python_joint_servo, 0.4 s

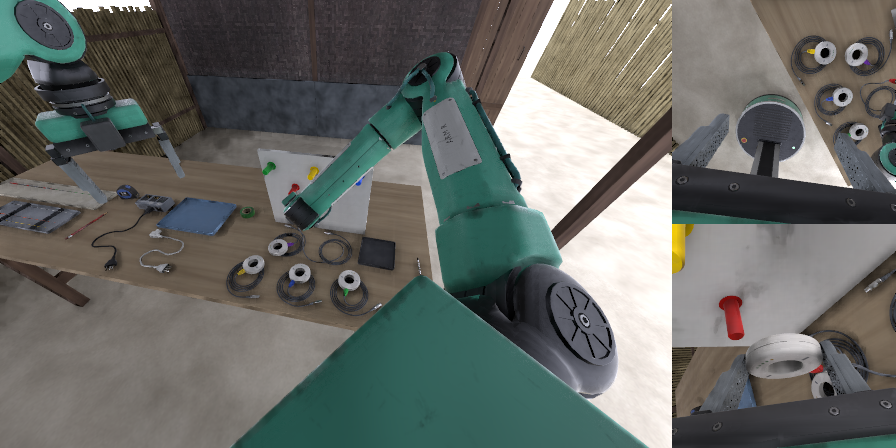R joints -65 140 34 117 -148 66 4, 642 -327 997, 71 -32 -62, -70 -26 -67, 74. L joints 114 14 -92 79 112 -98 66, 598 -5 1271, 0 0 -100, 0 -100 0, 110. Torso joints 702. Camera 119 -54 1496, 55 -46 -70, -64 -77 0
right.servo_j([-1.138, 2.438, 0.601, 2.034, -2.585, 1.147, 0.078])
right.gripper.move(0.074)
left.servo_j([1.991, 0.236, -1.604, 1.375, 1.959, -1.711, 1.160])
left.gripper.move(0.110)
torso.move(0.702)

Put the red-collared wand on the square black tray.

right.servo_j([-1.074, 2.283, 0.522, 2.151, -2.582, 1.050, 0.295])
right.gripper.move(0.064)
left.servo_j([1.991, 0.236, -1.604, 1.375, 1.959, -1.712, 1.159])
